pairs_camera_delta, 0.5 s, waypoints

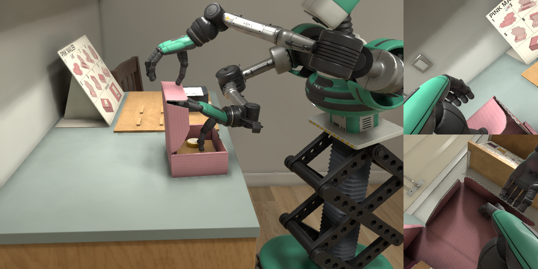R -54 -10 1137, -80 60 -7, -50 -72 -49, 96, tips 14 -37 105, 21 130 107, 4 130 108, -13 131 105, -31 125 83. L -103 -159 1137, -22 91 36, 97 22 6, 56, tips 19 -10 124, 21 -80 125, 4 -80 125, -13 -81 122, -28 -83 109. Base. Camera 1347, 1 -93 -36

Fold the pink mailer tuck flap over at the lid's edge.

R: position x=+3 y=-4 z=-2 rotation rx=+0.3 ry=+0.1 rz=-0.4 thumb thumb_x=+1 thumb_y=+14 thumb_z=+12 index index_x=+0 index_y=-17 index_z=+14 middle middle_x=+0 middle_y=-17 middle_z=+14 ring ring_x=+0 ring_y=-18 ring_z=+14 little little_x=+2 little_y=-12 little_z=+13 | L: position x=-2 y=+4 z=+0 rotation rx=+0.0 ry=+0.1 rz=-0.1 grip=+1 thumb thumb_x=-4 thumb_y=+0 thumb_z=+0 index index_x=+1 index_y=+0 index_z=+0 middle middle_x=+0 middle_y=+0 middle_z=+0 ring ring_x=+0 ring_y=+0 ring_z=+0 little little_x=+0 little_y=-1 little_z=+0 | base forward=+0 left=+0 turn_left=+0.0
